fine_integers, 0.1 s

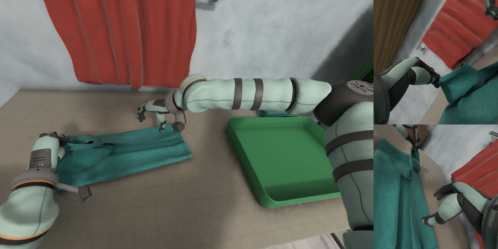R 625 -80 806, 11 13 -99, 67 73 17, 59, tips 13 4 104, 18 75 105, 3 75 106. L 608 153 807, 80 0 -61, -61 0 -80, 0, tips 11 -51 100, 17 -35 102, 4 -33 101. Base. Head -21 24. Camera 281 -33 1159, 63 -32 -70, -32 -94 13
62452,-8018,80635,11158,28629,2451,5852,1290,376,10439,1766,7489,10532,327,7487,10551,60760,15292,80710,-16719,16659,-8255,0,1062,-5066,10031,1745,-3500,10243,409,-3315,10103,0,0,0,-3590,4219

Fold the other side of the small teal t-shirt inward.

63144,-6254,80664,9486,29551,1830,5851,1309,327,10420,1806,7493,10529,379,7535,10541,60756,15294,80713,-16715,16665,-8261,0,1853,-7704,8123,1404,-1445,8842,455,-2765,9775,25,8,1,-3590,4219
